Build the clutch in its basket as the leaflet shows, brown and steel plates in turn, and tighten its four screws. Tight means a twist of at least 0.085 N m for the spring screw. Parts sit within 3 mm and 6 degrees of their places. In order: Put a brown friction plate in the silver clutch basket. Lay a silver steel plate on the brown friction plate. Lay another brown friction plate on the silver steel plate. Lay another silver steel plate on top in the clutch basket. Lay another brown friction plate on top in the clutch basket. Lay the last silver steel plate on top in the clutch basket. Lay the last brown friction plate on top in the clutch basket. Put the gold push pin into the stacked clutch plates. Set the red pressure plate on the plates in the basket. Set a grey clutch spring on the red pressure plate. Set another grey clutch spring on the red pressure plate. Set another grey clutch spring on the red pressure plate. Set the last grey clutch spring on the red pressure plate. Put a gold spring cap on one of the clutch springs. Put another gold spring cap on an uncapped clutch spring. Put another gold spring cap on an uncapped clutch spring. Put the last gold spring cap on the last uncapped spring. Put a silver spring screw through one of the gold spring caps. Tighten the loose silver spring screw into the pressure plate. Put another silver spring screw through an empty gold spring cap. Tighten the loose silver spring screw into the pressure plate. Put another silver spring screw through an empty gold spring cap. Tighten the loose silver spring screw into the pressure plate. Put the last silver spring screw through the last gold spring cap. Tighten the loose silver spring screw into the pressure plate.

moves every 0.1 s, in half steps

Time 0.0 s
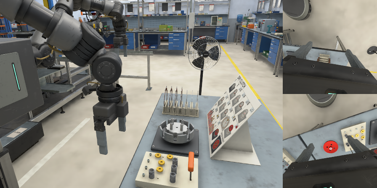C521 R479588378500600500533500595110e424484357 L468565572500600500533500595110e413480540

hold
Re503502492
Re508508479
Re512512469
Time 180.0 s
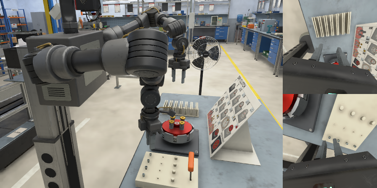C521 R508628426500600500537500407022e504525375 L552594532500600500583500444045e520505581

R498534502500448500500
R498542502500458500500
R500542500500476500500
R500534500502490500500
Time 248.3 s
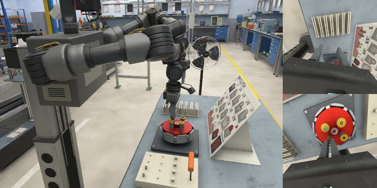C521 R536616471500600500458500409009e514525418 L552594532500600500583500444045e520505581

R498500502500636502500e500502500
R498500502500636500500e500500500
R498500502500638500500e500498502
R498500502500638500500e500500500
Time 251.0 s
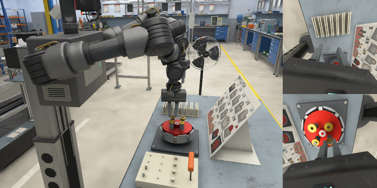C521 R536617471500600500400500497017e513520420 L552594532500600500583500444045e520505581

R500500500500364500500
R500500500500364500500e489466519
R500500498500362500500e491474515
R500498498502362498500
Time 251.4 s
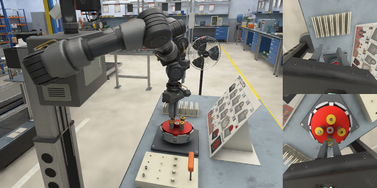C521 R536616471499600500439500420017e511513424 L552594532500600500583500444045e520505581

R500500500502362500500e498494500
R500500500500362500500e500500500
R500500500500362500500e500502500
R500500500500362498500e500502498
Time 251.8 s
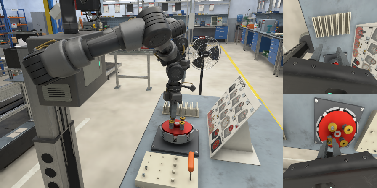C521 R536616471499600500524500403017e510513424 L552594532500600500583500444045e520505581

R500500500502362498500
R498500500502362500500e500498500
R500498498500362500500e502502498
R500498500500364500500e502504496
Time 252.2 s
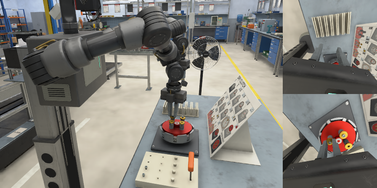C521 R536616471500600500591501458017e510512424 L552594532500600500583500444045e520505581

R500500500500364498500e500500500
R500500500502362500500e500500500
R498500500500362500500e500500500
R500500500500362500500e500500500
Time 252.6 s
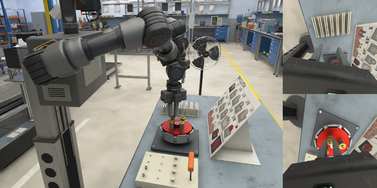C521 R536616471500600500590500544017e510512424 L552594532500600500583500444045e520505581

R500500500500370498483
R500500500500412500500
R500500500500462500500
hold
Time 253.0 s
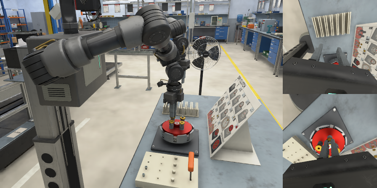C521 R536616471500600500557500582009e510511426 L552594532500600500583500444045e520505581

hold
hold
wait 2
R498500500500544500500
R498500500500588500500
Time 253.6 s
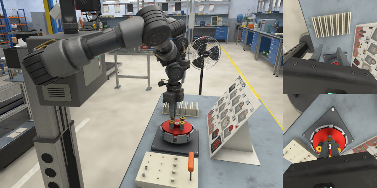C521 R536616471500600500569500572009e510511425 L552594532500600500583500444045e520505581

R498500500500620500500
R498500500500624502500
R500500500500626502500
R500500500500624500500
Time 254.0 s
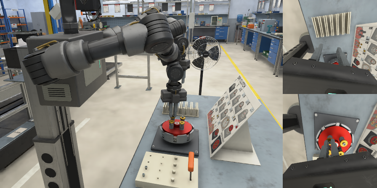C521 R536617471499600500600501501009e512517422 L552594532500600500583500444045e520505581

R500500500500624500500
R500500500500624500500
R500500500500624500500
R500500500500624500500
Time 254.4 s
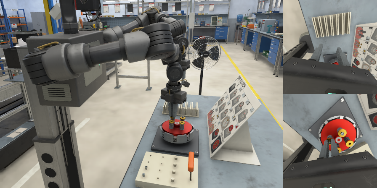C521 R536617471500600500570501429009e513523419 L552594532500600500583500444045e520505581

R500500500500624500500e502510496
R500500500500624500500
R500500500500624500500e498494504
R500500500500624500500
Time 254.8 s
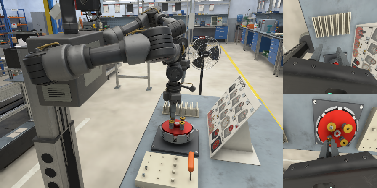C521 R536617471500600501497501400009e514526418 L552594532500600500583500444045e520505581

R500500500500624500500e498492506
R500500500500616502500
R500500500500578502500e500498502
R500500500500536500500
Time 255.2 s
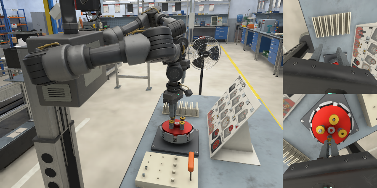C521 R536617471500600501438501422009e514526417 L552594532500600500583500444045e520505581

hold
hold
hold
hold
R500500500500520500500
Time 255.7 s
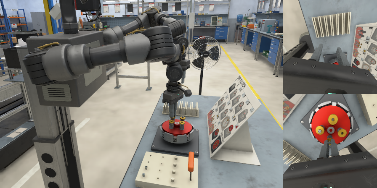C521 R536617471500600501437501423009e514525418 L552594532500600500583500444045e520505581

R500500500500540500500e500498500
R500500500500554500500e498490504
R500500500500554502500
R500500500500554502500
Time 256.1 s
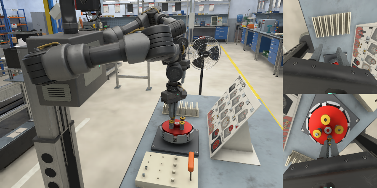C521 R536617471500600501415500448009e514525418 L551594532500600500583500444045e520505581

R500500500500556502500
R500500500500556500500e498494504
R500500500500556500500
R500500500498554500500
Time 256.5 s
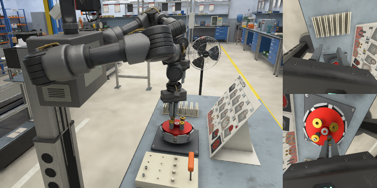C521 R536617471500600501402500482009e514525418 L551594532500600500583500444045e520505581

R500500498498556500500
R500500500500556500500e500500502
R500500500500556500500e498488504
R500500500500554500500
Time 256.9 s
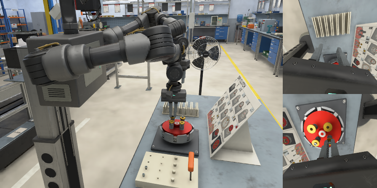C521 R536617471500600501402500518009e514525418 L552594532500600500583500444045e520505581

R500500500500554500500
R500500500500556500500e502506494
R500500500500554500500e498490502
R500500500500542500500
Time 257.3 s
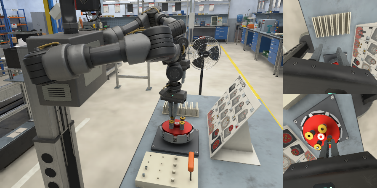C521 R536617471500600501414500551009e514525418 L552594532500600500583500444045e520505581

R500500500500530500500
R500500500500520500500
R500500500500518500500
R500500498500518500500
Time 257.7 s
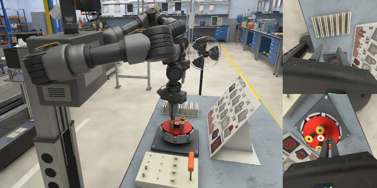C521 R536617471500600500422500562009e514525418 L552594532500600500583500444045e520505581

R500500498500522500500
R500500500500532500500
R500500500500544500500e500498500
R500500500500552500500e498490504
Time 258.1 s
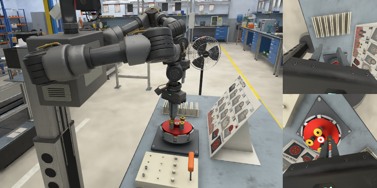C521 R536617471500600501438500578009e514526418 L552594532500600500583500444045e520505581

R498500498500554500500
R498500500500542500500
R500500500500530502500
R500500500500520502500
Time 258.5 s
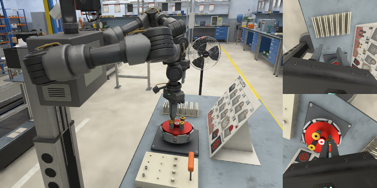C521 R536617471499600500460499591009e514526418 L552594532500600500583500444045e520505581

R500500500500520500500
R500500500500518500500
R500500500500518500500
R500500500500518500500e500498498
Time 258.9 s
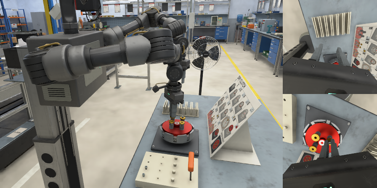C521 R536617471499600500470500596009e514527418 L552594532500600500583500444045e520505581

R500500500500520500500
R500500500500496500500
hold
hold
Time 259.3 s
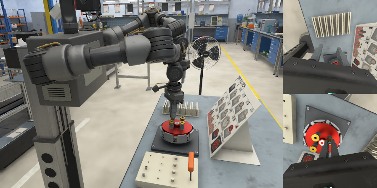C521 R536617471500600500471500596009e514526418 L552594532500600500583500444045e520505581

hold
hold
R500500500500512500500
R500500500500526500500
R500500500500538500500e500502500
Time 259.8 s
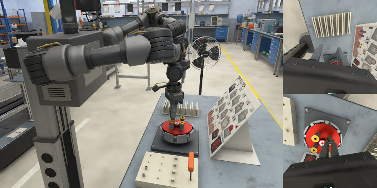C521 R536617471500600500480500598009e514527418 L552594532500600500583500444045e520505581

R500500500500536500515e498490502
R500500500500524500508
R498500500500512500500
hold
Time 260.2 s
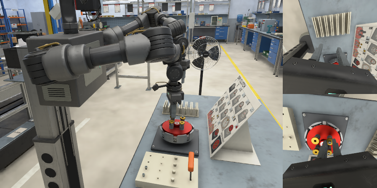C521 R536617471500600500494500600017e514526418 L552594532500600500583500444045e520505581

hold
R500500498
hold
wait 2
R500488500
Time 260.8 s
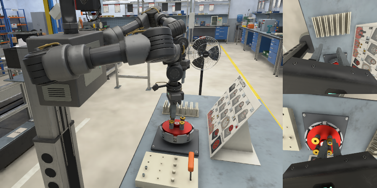C521 R536617471500600500494500600017e514526418 L552594532500600500583500444045e520505581

R498474498500498500505
R495452490500490500500
R488442477500476500500
R476448450500450498500
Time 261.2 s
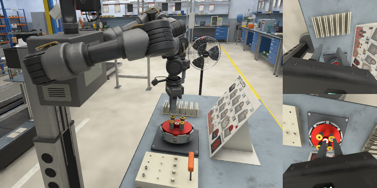C521 R535608468500600500485500599022e513521415 L552594532500600500583500444045e520505581

R460468425500424500500
R451486403500404500500e481462405
R448496396500396502500e475464402
R446506392500390500500
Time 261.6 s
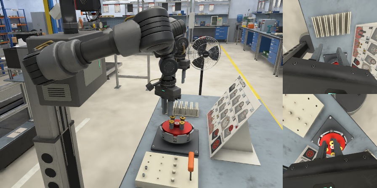C521 R526605451500600500430500572022e509513399 L552594532500600500583500444045e520505581

R444514392500388500500
R444528392500388500500
R444544392498390502500
R444558390498390502500e469530410
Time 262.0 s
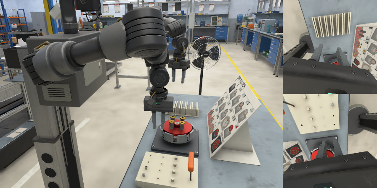C521 R515612430500600500400500507022e503513379 L551594532500600500583500444045e520505581

R446564394498392500500e465534410
R448564398500394500500e459538409
R449560406500402500500
R460544427500424500500
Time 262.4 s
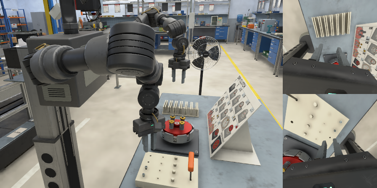C521 R505623412500600500417500444022e496521363 L552594532500600500583500444045e520505581

R474530452500448500500
R488516477498474500500
R497506492498490500500
hold
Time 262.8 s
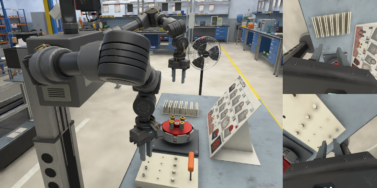C521 R503626407500600500427500431022e492524357 L552594532500600500583500444045e520505581

hold
hold
hold
R500504500500488500500
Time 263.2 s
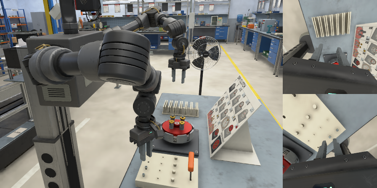C521 R503626407500600500427500431022e492524357 L552594532500600500583500444045e520505581

R500512502500474500500
R500526502500456500500
R500536500500448500500
R500542498500458500500e508530503
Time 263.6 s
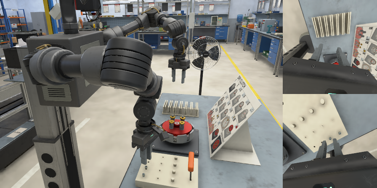C521 R503631407500600500449500414022e493528357 L552594532500600500583500444045e520505581

R498542498500476500500e508526503
R500534500502490500500
R500524502
R500512500500500500500
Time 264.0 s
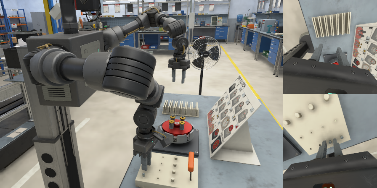C521 R503637407500600500456500410022e494532358 L552594532500600500583500444045e520505581

R498504500500502500478
hold
hold
hold
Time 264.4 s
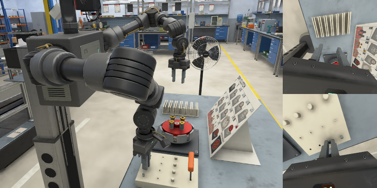C521 R503637407500600500455500411009e494533358 L552594532500600500583500444045e520505581

hold
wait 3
R500488500
R500474500500498500500
R504448506500490500500
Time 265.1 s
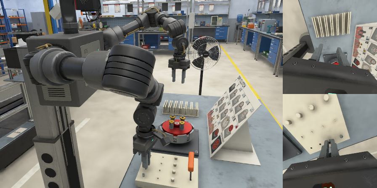C521 R503634407500600500456500410009e494531358 L552594532500600500583500444045e520505581

R509428511500480500500
R520412525500460500500
R529408536500442500500
R540410551498418500500e514420553
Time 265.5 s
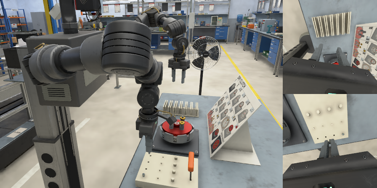C521 R507618412500600500483500402009e494520360 L551594532500600500583500444045e520505581

R549416561498400500500e517422561
R555436568500388500500e523442570
R559458570500382500500e527464570
R559480570500380500500e532480574
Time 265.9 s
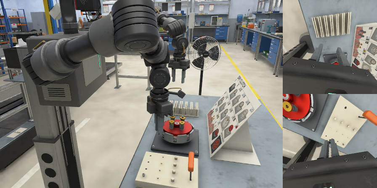C521 R517607425500600500553500415009e498508373 L552594532500600500583500444045e520505581

R557494570500380500500e532488576
R557500570502380500500e530494580
R558500572502380500500
R557500570500382500500
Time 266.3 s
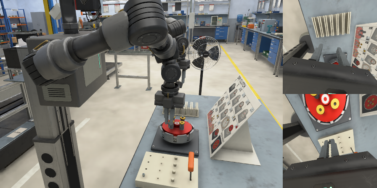C521 R528607438499600500597501476009e504506388 L552594532500600500583500444045e520505581

R558500572500380498500
R557500570500382498500
R555498566502388500500
R548498557502400500500e506490580
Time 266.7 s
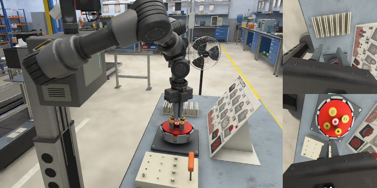C521 R539607450499600500588501548009e507506404 L552594532500600500583500444045e520505581

R539500545500418500500
R526500532500442498500
R518500521500464500500
R509504509502482500500
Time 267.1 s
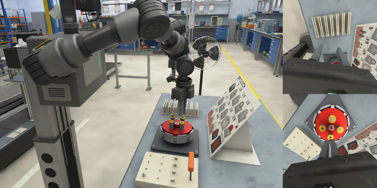C521 R544607456500600500565500576009e508505415 L552594532500600500583500444045e520505581

R504508502
R498510500
R498508500
hold
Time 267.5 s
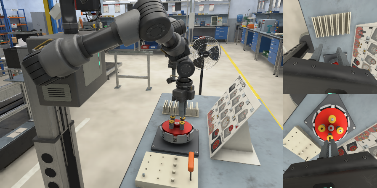C521 R544608456500600500564500577009e508506415 L552594532500600500583500444045e520505581

hold
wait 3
R500500498
R502504498
R502506498
